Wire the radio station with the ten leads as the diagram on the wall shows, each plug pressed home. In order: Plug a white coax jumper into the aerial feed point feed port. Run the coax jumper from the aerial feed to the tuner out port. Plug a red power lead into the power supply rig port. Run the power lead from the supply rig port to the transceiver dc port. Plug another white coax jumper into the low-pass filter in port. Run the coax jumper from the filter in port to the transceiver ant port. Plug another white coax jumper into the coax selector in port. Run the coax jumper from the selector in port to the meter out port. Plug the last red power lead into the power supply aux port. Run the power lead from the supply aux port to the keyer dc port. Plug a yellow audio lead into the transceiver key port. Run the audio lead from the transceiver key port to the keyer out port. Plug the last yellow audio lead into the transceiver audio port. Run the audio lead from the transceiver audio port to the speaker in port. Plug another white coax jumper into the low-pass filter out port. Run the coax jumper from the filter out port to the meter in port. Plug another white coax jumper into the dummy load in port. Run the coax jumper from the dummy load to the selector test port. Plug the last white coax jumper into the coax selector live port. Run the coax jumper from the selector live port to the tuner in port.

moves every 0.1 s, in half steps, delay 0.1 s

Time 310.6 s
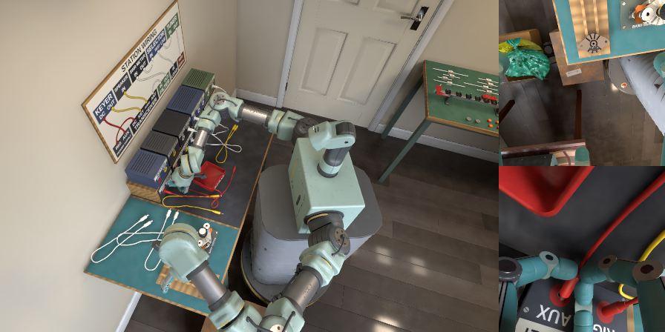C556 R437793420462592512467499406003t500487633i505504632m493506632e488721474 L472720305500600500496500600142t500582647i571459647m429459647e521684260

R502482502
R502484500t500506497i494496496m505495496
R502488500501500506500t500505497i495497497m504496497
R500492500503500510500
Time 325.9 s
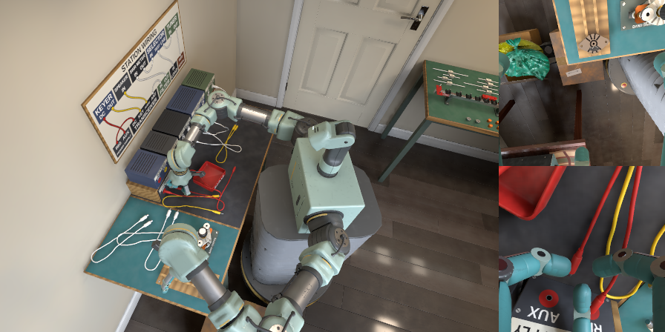C556 R442792415488599504457499410024t500480633i517510633m482510633e486720470 L471720305500600500496500600142t500582647i571459647m429459647e521684260

R502530500
R502522500
R502514500
Ri501500500
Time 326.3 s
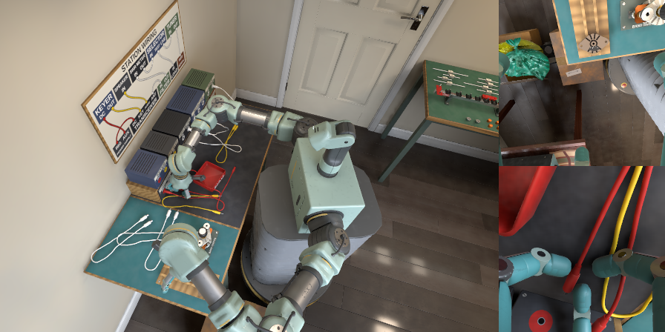C556 R442797414488599504457499410024t500480633i517510632m482510633e486723470 L472720305500600500496500600142t500582647i571459647m429459647e521684260

hold
hold
Ri502501502
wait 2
Rt500505500i497498501m504497500
R502502504
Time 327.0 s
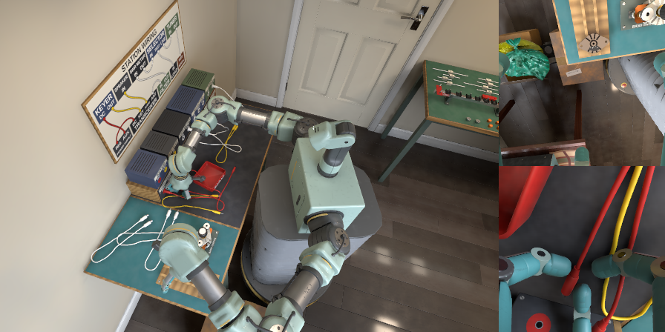C556 R442798414488599504457498410020t500482633i516509632m484509633e486723470 L472720305500600500496500600142t500582647i571459647m429459647e521684260

Rt500505500i496498501m504497500
Rt500504500i496498501m505498500
Rt500504500i496498500m505498500
Rt500499500i496497500m505497500
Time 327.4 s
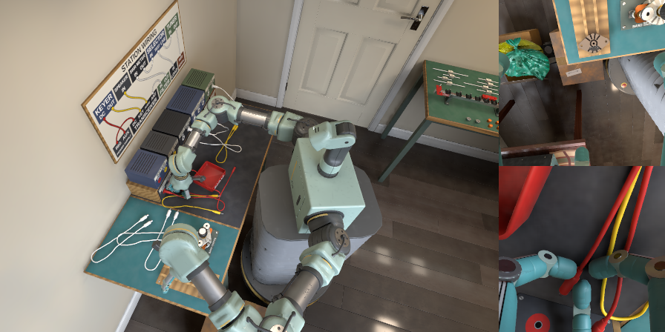C556 R442798414488599503457498410011t500487633i512507633m489507633e486723470 L472720305500600500496500600142t500582647i571459647m429459647e521684260

Ri495497500m500499500
Rm499500499
Ri496497500
Ri496497500
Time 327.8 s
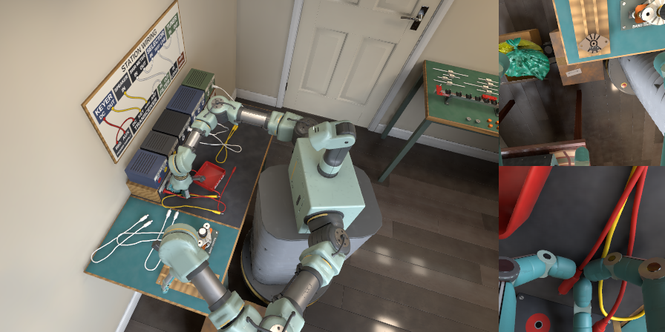C556 R442798414488599504457498410009t500485633i508505633m489507632e486723470 L472720305500600500496500600142t500582647i571459647m429459647e521684260

Ri496497500
Ri496497500
Ri496497500
Ri496497500
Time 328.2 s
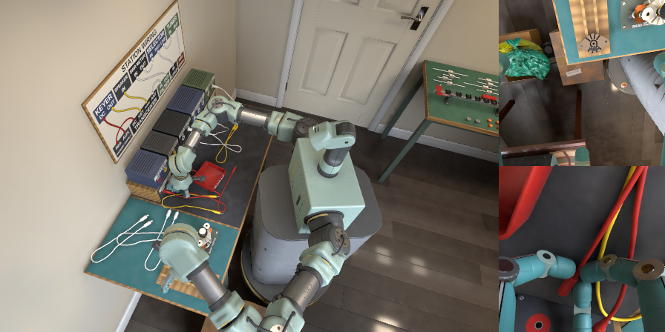C556 R442798414488599504457498410007t500484633i505503633m488507633e486723470 L472720305500600500496500600142t500582647i571459647m429459647e521684260

Rt500503498i498499498m502498498
Rt500505497i496498496m505497497
Rt500507496i494496494m508495495
Ri494496495m506496496
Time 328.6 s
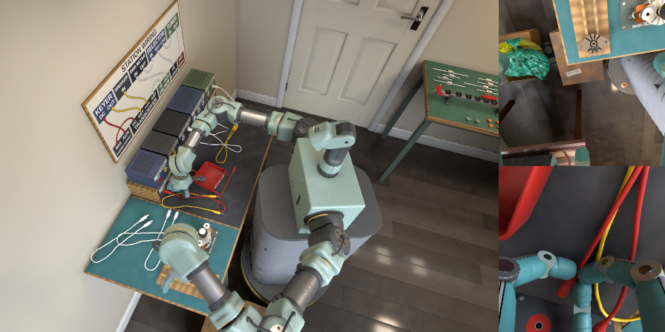C556 R442798414488599504457498410003t500486632i504503632m492505630e486723470 L472720305500600500496500600142t500582647i571459647m429459647e521684260

Rt500504499i497497498m502498499
R502502502
hold
R502504502t500504498i496497497m502498499
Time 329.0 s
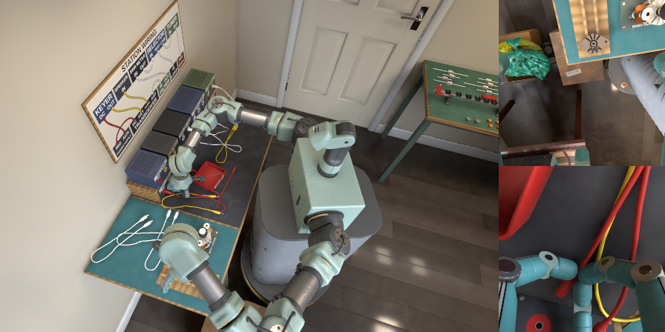C556 R442798414488599504457498410003t500486633i504503632m492506631e486723470 L472720305500600500496500600142t500582647i571459647m429459647e521684260

hold
hold
hold
hold
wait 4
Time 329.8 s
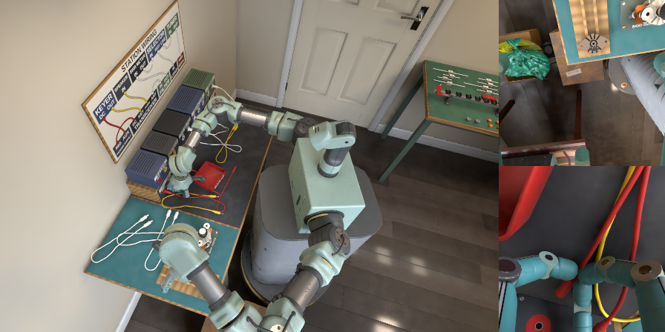C556 R442798414488599504457498410003t500487632i504503632m492506631e486723470 L472720305500600500496500600142t500582647i571459647m429459647e521684260

R502500502
R502496502
R504486502
R510472499
R518460496
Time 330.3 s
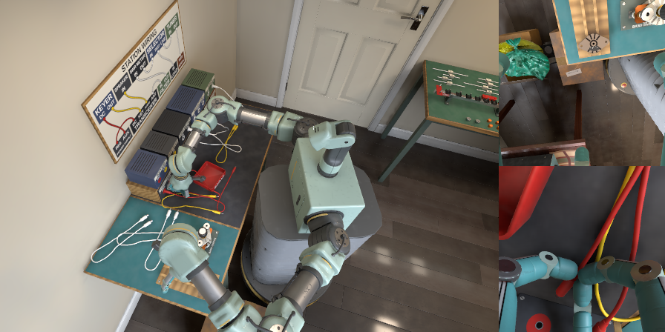C556 R443797414488599504457499410003t500487633i504503632m491506631e486722470 L471721305500600500496500600142t500582647i571459647m429459647e521684260

R527450493
R527454493
hold
hold
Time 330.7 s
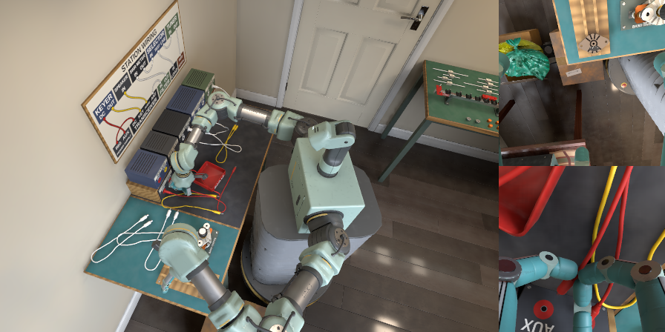C556 R446789413488599504457498410003t500487633i504503632m491506631e487717471 L472720305500600500496500600142t500582647i571459647m429459647e521684260

hold
hold
hold
R498500502500498504500
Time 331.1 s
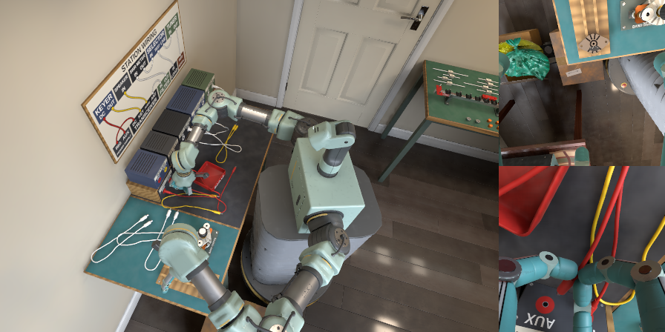C556 R446789413488599504457499410003t500487633i504503632m491506631e487716471 L471720305500600500496500600142t500582647i571459647m429459647e521684260

R494504505503492510500
R491512509508486517500
R487518511512480525500
R487518511512480523500
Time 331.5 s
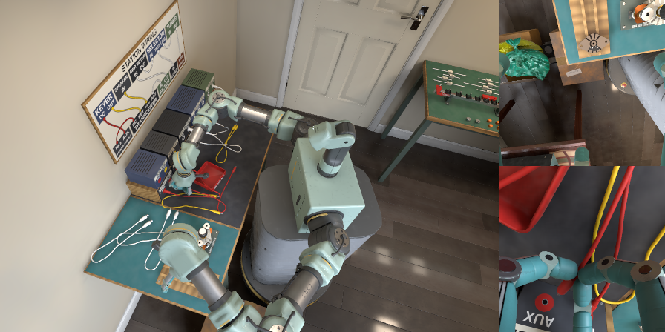C556 R445791414482598506462498408003t500487633i504503632m491506631e487718472 L472720305500600500496500600142t500582647i571459647m429459647e521684260

R489512509510484519500
hold
R498500502503496506500
hold
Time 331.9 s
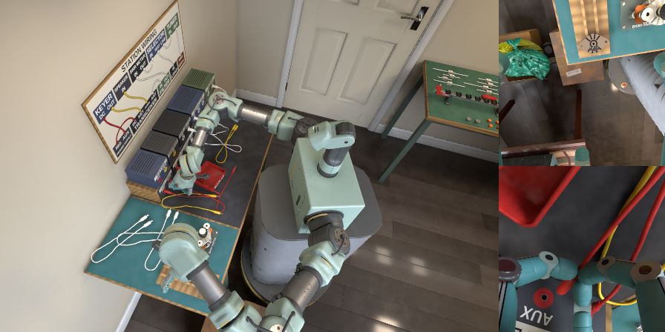C556 R442793415471595509470500405003t500487633i504503632m491506631e487720473 L472720305500600500496500600142t500582647i571459647m429459647e521684260

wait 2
R502498502
R503496506
R501496508
R499494512
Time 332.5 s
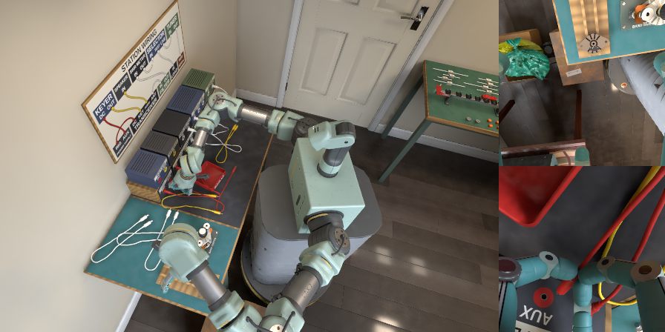C556 R442793416471595509470500404003t500487633i504503632m491506631e488720473 L472720305500600500496500600142t500582647i571459647m429459647e521684260

R499494512
R497492514
R499492514
R497492512
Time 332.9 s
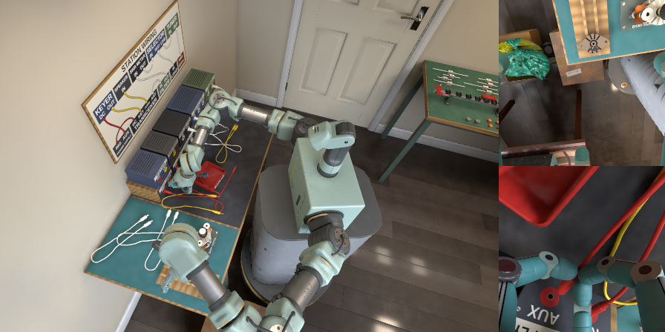C556 R442792418471595509470500404003t500487633i504503632m491506631e488720475 L472720305500600500496500600142t500582647i571459647m429459647e521684260

R497496510
R495498507
R492502505
R490502501
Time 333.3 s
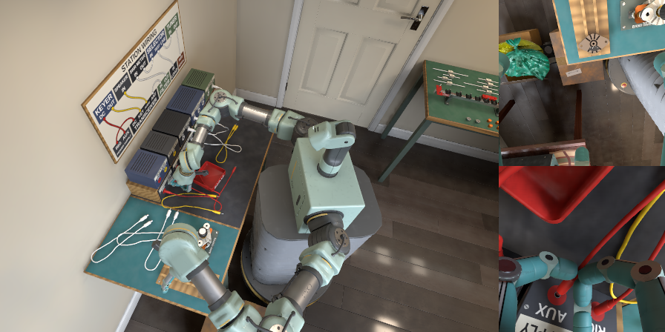C556 R441792419471595509470500404003t500487633i504503632m491506631e489720475 L472720305500600500496500600142t500582647i571459647m429459647e521684260

R490504501
R492502501
R492502503
R494496503
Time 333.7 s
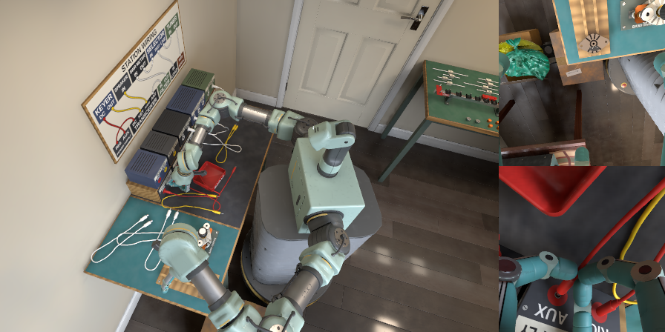C556 R439793419471595509470500404003t500487633i504503632m491506631e488721475 L472720305500600500496500600142t500582647i571459647m429459647e521684260

R494494503502500502500
R496488502
R496488504503500510500
R496490504506500518500
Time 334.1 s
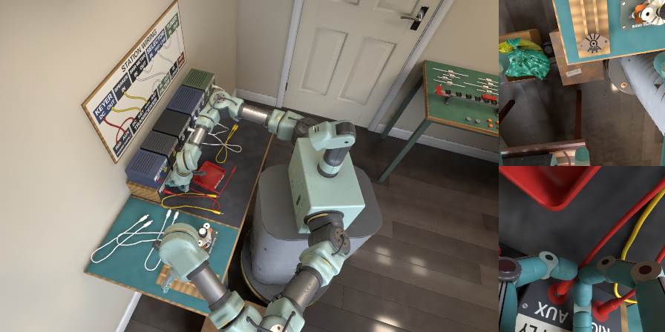C556 R438792419470595510470501404003t500487633i504503632m491506631e488720474 L472720305500600500496500600142t500582647i571459647m429459647e521684260

R496494504508500525500
R496496504509500529500i495496497m503497498
R494496503508500525500t500505497i494496496m504497497
R494496505506500518500
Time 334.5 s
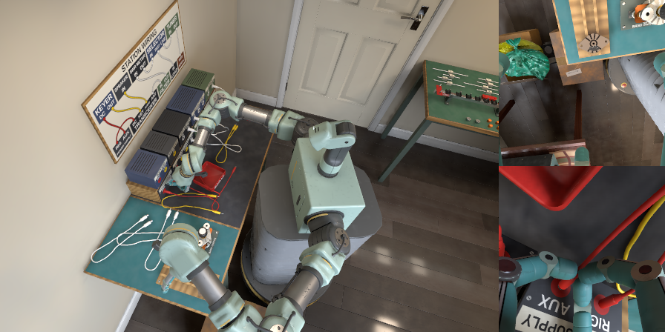C556 R438792420456589514470501404003t500486633i504503632m492505631e488721474 L472720305500600500496500600142t500582647i571459647m429459647e521684260

R492496505503500510500t500507496i493495494m505496496
hold
hold
hold
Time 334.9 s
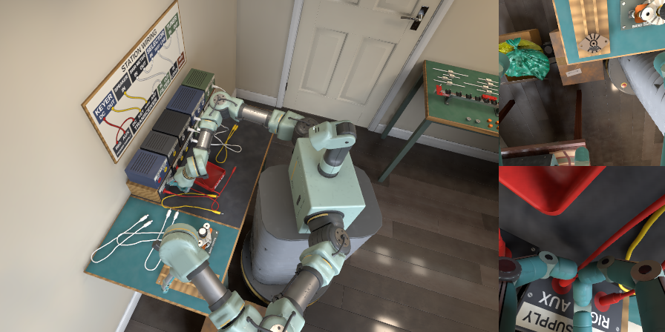C556 R438792420453587515470501405003t500486633i504503632m492505631e488721474 L472720305500600500496500600142t500582647i571459647m429459647e521684260

R500494502
R506494501
R512496499
R516496496
R520498494500500498500t500506496i494496495m504497497
